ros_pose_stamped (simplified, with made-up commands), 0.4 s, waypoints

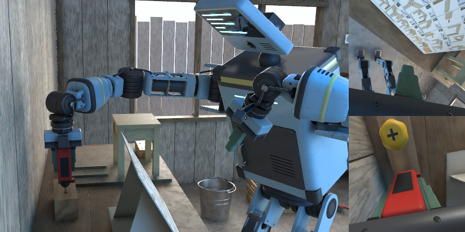R 640 -356 957, -2 0 -100, -90 43 1, 42. L 403 124 1097, 2 -51 -86, 0 -86 51, 0. Base. Camera 1236 833 1405, -65 -73 -21, -75 66 2
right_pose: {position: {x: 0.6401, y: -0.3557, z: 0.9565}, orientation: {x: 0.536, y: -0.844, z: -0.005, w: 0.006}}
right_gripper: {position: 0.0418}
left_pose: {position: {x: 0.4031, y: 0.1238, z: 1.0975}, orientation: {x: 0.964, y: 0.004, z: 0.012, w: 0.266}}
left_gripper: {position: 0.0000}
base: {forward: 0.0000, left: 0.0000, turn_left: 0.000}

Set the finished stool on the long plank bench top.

right_pose: {position: {x: 0.6393, y: -0.3558, z: 0.9882}, orientation: {x: 0.532, y: -0.847, z: -0.003, w: 0.007}}
right_gripper: {position: 0.0748}
left_pose: {position: {x: 0.3956, y: 0.0464, z: 1.1075}, orientation: {x: 0.983, y: 0.005, z: 0.005, w: 0.182}}
left_gripper: {position: 0.0002}
base: {forward: 0.0000, left: 0.0000, turn_left: -0.001}
